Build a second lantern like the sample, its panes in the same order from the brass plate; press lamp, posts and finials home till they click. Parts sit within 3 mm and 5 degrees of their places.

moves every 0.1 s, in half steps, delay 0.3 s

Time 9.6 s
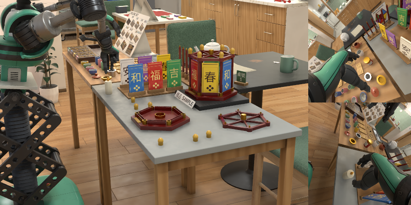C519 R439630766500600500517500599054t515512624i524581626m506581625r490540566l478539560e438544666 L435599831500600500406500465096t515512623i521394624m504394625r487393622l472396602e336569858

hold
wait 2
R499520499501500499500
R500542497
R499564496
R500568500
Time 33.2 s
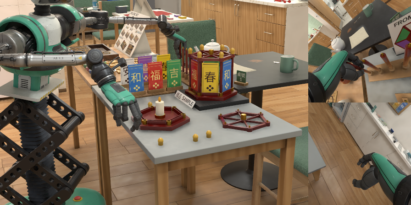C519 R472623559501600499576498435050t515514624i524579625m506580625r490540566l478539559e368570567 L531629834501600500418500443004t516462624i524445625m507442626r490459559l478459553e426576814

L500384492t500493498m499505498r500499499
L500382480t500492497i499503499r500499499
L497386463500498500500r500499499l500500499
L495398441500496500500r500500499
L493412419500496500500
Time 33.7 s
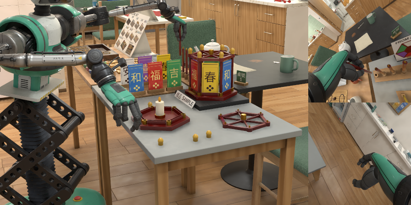C519 R472623559501600499576498435050t515514624i524579625m506580625r490540566l478539559e368570567 L531603833501600500418501443003t516462624i523445625m506442626r490457557l478459552e427571814

L492430401500496500500
L491446391499494501500
L489464384500494503500e523482486
L489476381500494503500e524486482
L489486378500494500500t499493498i500503499m500505497e528488480
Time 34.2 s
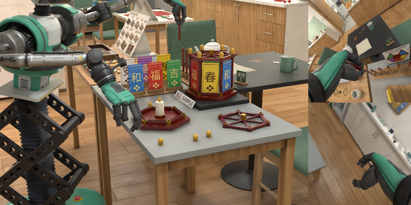C519 R472623559501600499576498435050t515514624i524579625m506580625r490540566l478539559e368570567 L529581815501600500420501440003t516461624i523445625m506442626r490457556l478459551e431567811

L489494375499494501500
L488500377499494501500
L489504378499494501500
L489510378499494501500
L489514378499494501500
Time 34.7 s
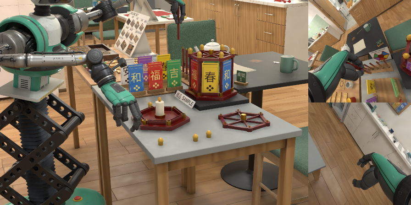C519 R472623559501600499576498435050t515514624i524579625m506580625r490540566l478539559e368570567 L526576786501600500423501436003t516462624i524445625m506442625r490457556l478459551e437564807

L488516380500494500500e546494452
L488520380500494500500e543492449
L488522380500494500500e541476442
L488526383499494501500e537462438
L488528385499494501500e531456438
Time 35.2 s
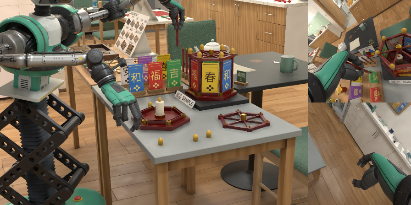C519 R472623559501600499576498435050t515514624i524579625m506580625r490540566l478539559e368570567 L523580756501600500427501432003t516461624i524445625m506442625r490457556l478459551e448564797

L488532385499496501500e530456431
Re500506500 L489534384500496500500e527454422
L489532384500494500500e522452414
L488538388500494500500e517458410
L488538388499494499500e519478405
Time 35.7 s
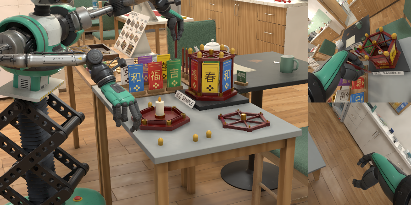C519 R472623559501600499576498435050t515514624i524579625m506580625r490540566l478539559e368570567 L520586729500600499430500429003t516461624i524445625m506442625r490457556l478459551e456556781

L489544390499494499500e520502404
L489548390499494501500e518520401
L491554400499496501500e513526408
L491554411499496499500e509530415
L493556436e505530442
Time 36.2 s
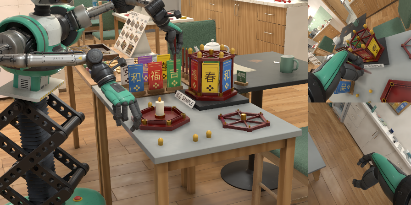C519 R472623559501600499576498435050t515514624i524579625m506580625r490540566l478539559e368570567 L517597697500600499434500425003t516461624i524445625m506442625r490457556l478459551e462548758

L495560463e504528465
L499568487
L499578499
L499572501
L500552500
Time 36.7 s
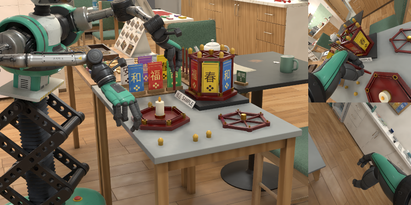C519 R472623559501600499576498435050t515514624i524579625m506580625r490540566l478539559e368570567 L515610681500600499436500423003t516461624i524445625m506442625r490457556l478459551e464555739

L500528500500500500500
L499512501t498493498
hold
hold
hold
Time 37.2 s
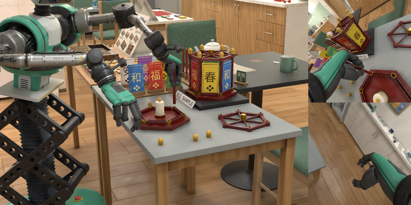C519 R472623559501600499576498435050t515514624i524579625m506580625r490540566l478539559e368570567 L515625680500600499436499423003t516461624i524445625m506442625r490457556l478459551e465563738

hold
L499504504
L499510510
L497512508
L499508504
L497506500
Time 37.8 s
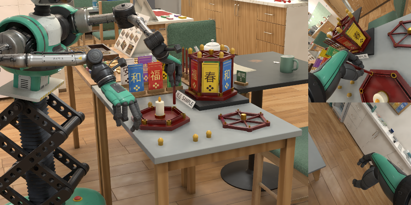C519 R472623559501600499576498435050t515514624i524579625m506580625r490540566l478539559e368570567 L515626681500600499436499423003t515462624i524446625m506442625r490457556l478459551e465563739

L500506500
L500510500
L500512500
L500512497500500503500
L501512493503500506500
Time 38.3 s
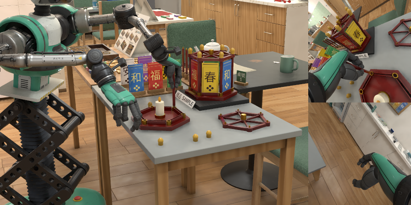C519 R472623559501600499576498435050t515514624i524579625m506580625r490540566l478539559e368570567 L515628682500600499436499423003t515462624i524446625m506442625r490457556l478459551e465564740

L501510493
hold
Lt501493498
hold
hold
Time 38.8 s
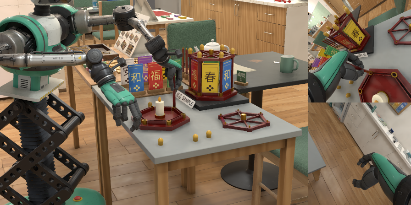C519 R472623559501600499576498435050t515514624i524579625m506580625r490540566l478539559e368570567 L515630681498600500436499423002t514461624i523446624m506442624r490457556l478459551e465565737

L500498500
L500490500
L500482500
L500478500e497482500
L500484500
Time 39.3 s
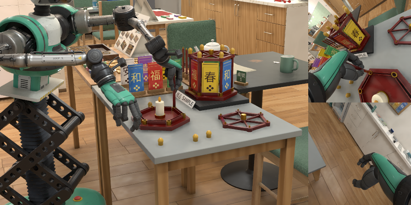C519 R472623559501600499576498435050t515514624i524579625m506580625r490540566l478539559e368570567 L515630681498600500436499423003t515462624i524446624m506442625r490457556l478459551e465565737

L500492500
hold
hold
hold
hold
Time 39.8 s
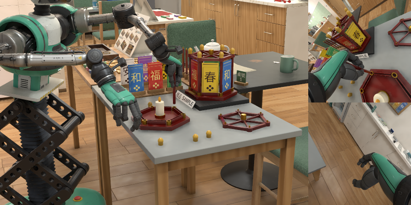C519 R472623559501600499576498435050t515514624i524579625m506580625r490540566l478539559e368570567 L515626681498600500436499423003t515461624i524446624m506442625r490457556l478459551e465563737

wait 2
L499504499
L499508496
L499508496
L500506497
L499506499
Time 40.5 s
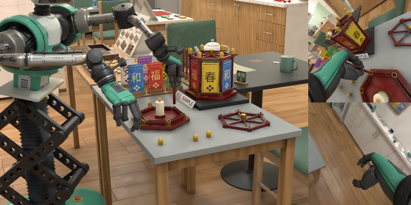C519 R472623559501600499576498435050t515514624i524579625m506580625r490540566l478539559e368570567 L515627681498600500436499423003t515461624i524446624m506442625r490457556l478459551e465563737

L499508501
L499510501
L500510503
L500510503
L500508506
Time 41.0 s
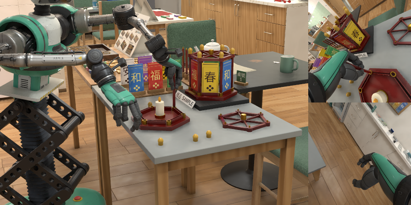C519 R472623559501600499576498435050t515514624i524579625m506580625r490540566l478539559e368570567 L515629680498600500436499423003t515461624i524446624m506442625r490457556l478459551e465564736

L500506506
hold
hold
hold
L500506500
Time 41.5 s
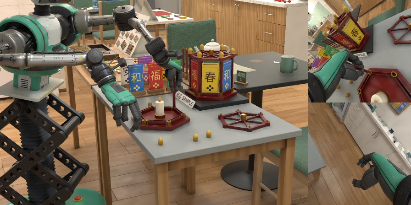C519 R472623559501600499576498435050t515514624i524579625m506580625r490540566l478539559e368570567 L515631681498600500436499423003t515461624i524446624m506442625r490457556l478459551e465565737

L500512500
L499518501
L499518501
L500518500
L500522500t501492498m500505499
L500524500
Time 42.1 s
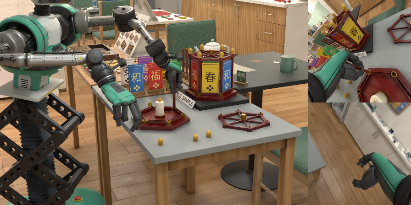C519 R472623559501600499576498435050t515514624i524579625m506580625r490540566l478539559e368570567 L515633681498600500436499423003t515461624i524446624m506442625r490457556l478459551e465567737

L499526501
L499524501
hold
hold
L500524500
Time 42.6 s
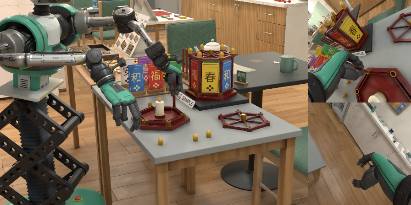C519 R472623559501600499576498435050t515514624i524579625m506580625r490540566l478539559e368569567 L515636681499600500436499423002t516462625i524446624m506443625r490457556l478459551e465568737

L500526500
hold
hold
hold
L500514500t501485495i499504499m500505498
L500504500t501480492i498506498m500508497
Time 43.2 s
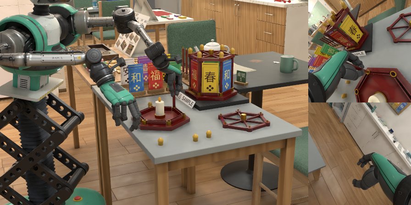C519 R472623559501600499576498435050t515514624i524579625m506580625r490540566l478539559e368569567 L515636681499600499437499423003t516463625i524446624m506444625r490457556l478459551e465568737

L500496500t501480491i498507497m500508496
L501490501t501479492i498508497m499509496
L501490501m499510495
hold
hold
Lt500489496i499504498m500505498
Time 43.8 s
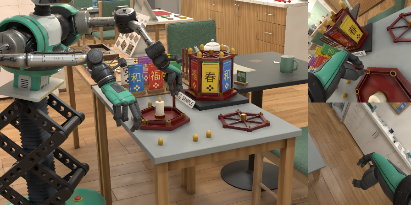C519 R472623559501600499576498435050t515514624i524579625m506580625r490540566l478539559e368570567 L515635681498600499436498423002t516462624i523446625m506443625r490457556l478459551e465568738

Lt500500499i500499500m500499500
Lt500501500
Lt500501500i500498500m500498500
Lt500501500i500498500m500498500
Lt500501500i500497500m500497500
Lt500509499i500491500m500492500r500501502l500500502
Lt499509499i500491500r500502506l500501503
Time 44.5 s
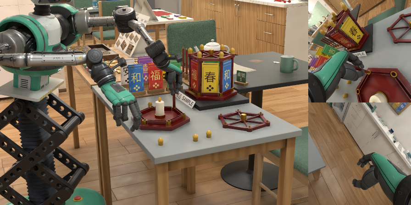C519 R472623559501600499576498435050t515514624i524579625m506580625r490540566l478539559e368570567 L515634681498600500436499423006t516465625i523445625m505442625r490457556l478459551e465567737

Lt499506499m501495500l501502506
Lt499502500r500501503
Lr500500502l500500503
Lr500500502l500500502
Lr500500502
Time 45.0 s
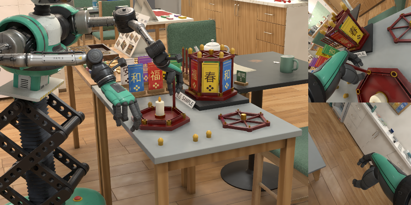C519 R472623559501600499576498435050t515514624i524579625m506580625r490540566l478539559e368570567 L515634681498600500436499423024t515473624i523435625m506434625r490459561l478460555e465567737

Lr500500502
Lr500500502l501500501
L500496500
L500480500e499484501
L500458500e499474501
L500432500e497464506
L500412500e494458508
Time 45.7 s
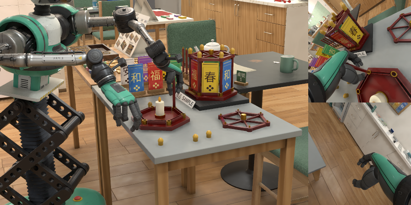C519 R472623559501600499576498435050t515514624i524579625m506580625r490540566l478539559e368570567 L515634681498600500436499423024t515473624i523434625m506434625r490459566l479461559e465567737

L500400500e493454504
L500398503e493456501
L500412506e493464504
L501430516e493468516
L507444538500502500500e493462535
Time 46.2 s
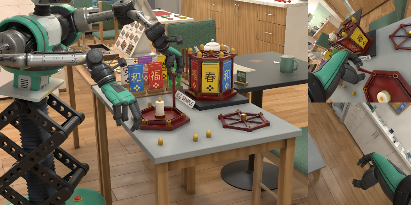C519 R472623559501600499576498435050t515514624i524579625m506580625r490540566l478539559e368570567 L515617681498600500436499423024t515473624i523434625m506434625r490459566l479461559e464559738

L510454564500504500500e490456555
L512462592500506500500e490462581
L512468606499506501500e487476598
L515476615499506501500e482488605
L515484615500506500500e480498599
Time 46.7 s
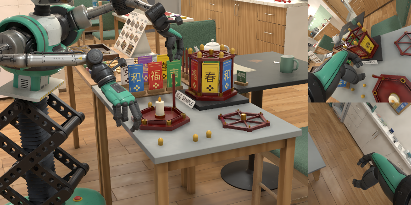C519 R472623559501600499576498435050t515514624i524579625m506580625r490540566l478539559e368570567 L516599690498600500435499424024t515473624i523434625m506434625r490459566l479461559e462549745

L516486616500506500500e473500597
L515488617500506500500e468504593
L515492617500506500500e463508590
L514494616501508499500e460512585
L515496615500508500500e459516578
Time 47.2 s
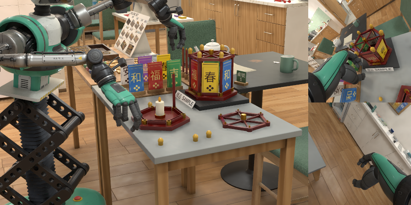C519 R472623559501600499576498435050t515514624i524579625m506580625r490540566l478539559e368570567 L520594718498600499431498428024t515473624i523434625m506434625r490459566l479461559e458545770

L516498616500506500500e459522572
L515502617500506500500e456528569
L515502617500506497500e454532565
L514504616500506497500e454528556
L514504616500506500500
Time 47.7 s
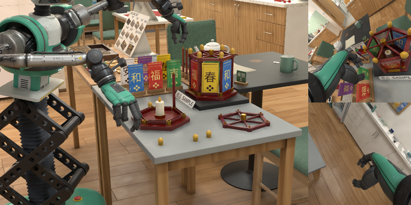C519 R472623559501600499576498435050t515514624i524579625m506580625r490540566l478539559e368570567 L525593748499600499426498432024t515473624i523434625m506434625r490459566l479461559e448549791

L515506615500506500500
L516508616501506499500
L516510616500508497500
L515512615500508497500
L514514616500506497500
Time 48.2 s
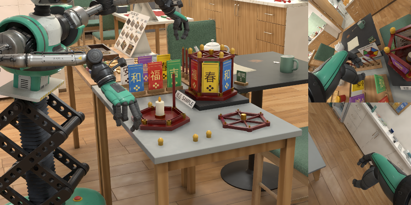C519 R472623559501600499576498435050t515514624i524579625m506580625r490540566l478539559e368570567 L528594774499600499423499436024t515473624i523434625m506434625r490459566l479461559e438556804

L515518615501506499500e477512514
L515522612500506500500e484508510
L515526606499506499500e490508507
L511532591500504497500
L508534568501504499500
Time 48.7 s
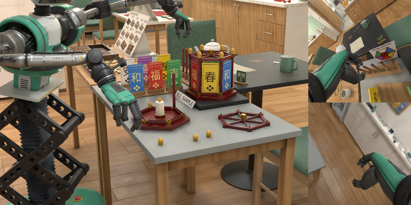C519 R472623559501600499576498435050t515514624i524579625m506580625r490540566l478539559e368570567 L533598806500600499419500442024t515473624i523434625m506434625r490459566l479461559e430562811

L504534538
L503530514
L500518503
hold
hold
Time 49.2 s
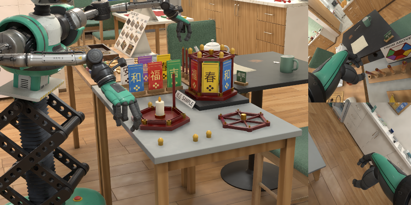C519 R472623559501600499576498435050t515514624i524579625m506580625r490540566l478539559e368570567 L536606823500600499417500445024t515473624i523434625m506434625r490459566l479461559e430564811

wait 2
L497518500499500499500
L494542500
L493572501
L497590500
L499596501
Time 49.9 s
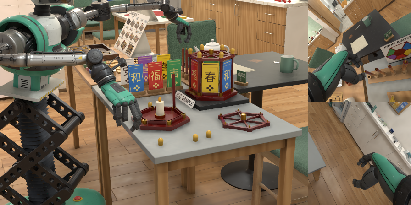C519 R472623559501600499576498435050t515514624i524579625m506580625r490540566l478539559e368570567 L536608823501600499417500444024t515473624i523434625m506434625r490459566l479461559e429565812

L500588500
L500564500
L497542500
L499518499
L499506499
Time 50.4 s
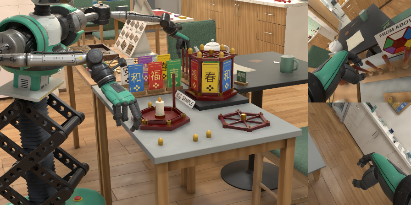C519 R472623559501600499576498435050t515514624i524579625m506580625r490540566l478539559e368570567 L535629823501600498417500444024t515473624i523434625m506434625r490459566l479461559e429569812

L500500500
Lt500497500i500501500m500503500
Lt500495500i500503500m500505500
Lt500495500m500505500
Lt500495500i500503500m500505500
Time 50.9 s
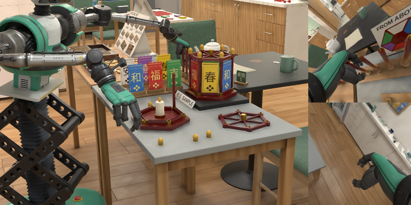C519 R472623559501600499576498435050t515514624i524579625m506580625r490540566l478539559e368570567 L535635823501600498417500444024t515473624i523434625m506434625r490459566l479461559e430571812

Lt500496500i500503500m500505500
Lt500496500i500503500m500505500
Lt500496500i500503500m500505500
Lt500495500i500503501m500505500
Lt500495500i500504501m500505500
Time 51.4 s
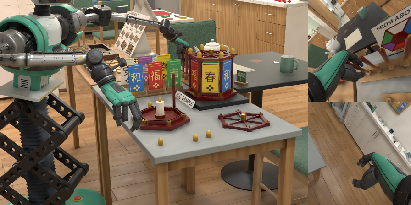C519 R472623559501600499576498435050t515514624i524579625m506580625r490540566l478539559e368570567 L535635823501600498417500444011t515466624i523439625m506442625r490459566l479461559e430571812

Lt500500499i500505500m500500499
Lt500496499i500502499m500502499
Lt501491497i499503498m500504498r500500498l500500498
Li499501499m500503499r500500497
Lt501492498i499502499r500500497l500500497
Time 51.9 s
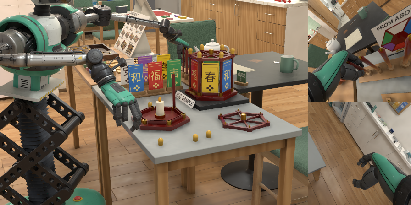C519 R472623559501600499576498435050t515514624i524579625m506580625r490540566l478539559e368570567 L535635823501600498417500444005t515464625i524443626m506446625r490459566l479461559e430571812

Lt500493498i500503499r500500497
Lr500500497l501499498
Lr500500497l501499498
hold
L500490500t501493498i499504499m499503499r500499498l500499498
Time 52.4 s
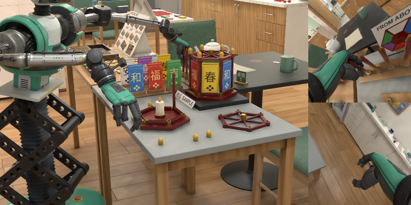C519 R472623559501600499576498435050t515514624i524579625m506580625r490540566l478539559e368570567 L535635823501600498417500444003t515462625i524441626m507446625r490459562l479461556e430571812

L500472500e499488501
L501454499i499505499m500503499
L501440499t501494498r499499499
L500430500
L500412500
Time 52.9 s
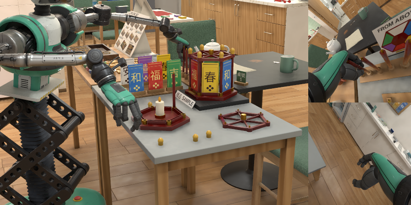C519 R472623559501600499576498435050t515514624i524579625m506580625r490540566l478539559e368570567 L535632823501600498417500444002t515461624i524441626m506448625r490459559l479459553e429570812

L500398500
L499388496
L496386487500502500500
Re500502500 L493388473501506501500t501493498i498506498m500501500e503470494
L488398453501508501500t501492498l500500499
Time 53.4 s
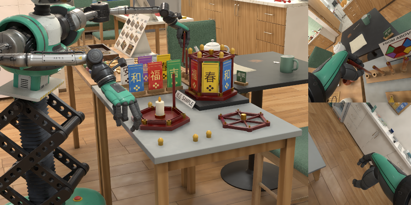C519 R472623559501600499576498435050t515514624i524579625m506580625r490540566l478539559e368569567 L535611823502600498417500444002t515461624i524441626m506448625r490458558l479459553e428567812

L482408433500510500500i498507497m500502499r500499499
L475424418500512500500r500499498l500500499
L472440407499514501500l500500499
L469458398500516503500t502491497m500501500
L468470391499518501500
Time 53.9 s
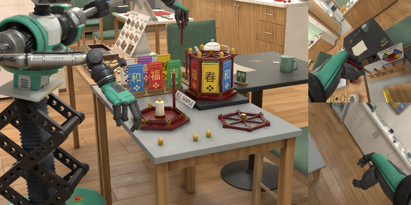C519 R472623559501600499576498435050t515514624i524579625m506580625r490540566l478539559e368570567 L532585813502600499414501449001t515461625i524441626m506449625r490457557l478459552e428561812

L465482388499518501500e499492499
L465492388499518501500e500488497
L467500387499518501500e506488494
L467504387499518501500e511490492
L465510388499518501500e513490490
